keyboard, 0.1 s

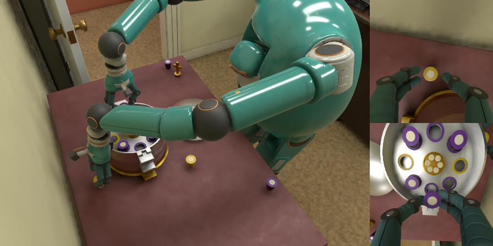R -199 726 706, 0 100 0, -85 0 -52, 24, tips 0 -21 145, 12 20 146, -12 19 147. L -271 818 504, -22 96 -15, -54 0 84, 43, tips 0 31 146, 12 -30 147, -12 -29 147. Base. Camera 1680, 0 75 66, 100 0 0

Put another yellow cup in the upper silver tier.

R> d1 f8 x15 L> f6
